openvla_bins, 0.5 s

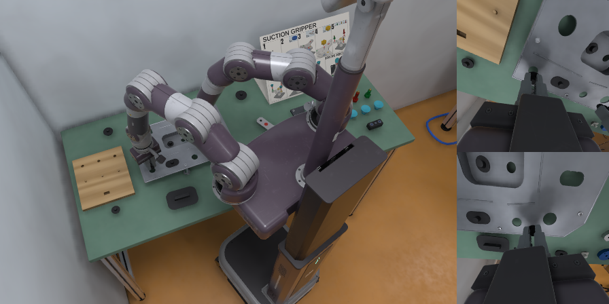R -95 -21 1502, 0 54 84, 79 -52 33, 11. L -291 46 1463, 1 53 85, 79 -52 32, 11. Base. Camera 1365, 0 -53 -85

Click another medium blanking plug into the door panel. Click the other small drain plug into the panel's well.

128 128 128 128 128 128 1 129 132 135 128 128 128 0 128 128 128
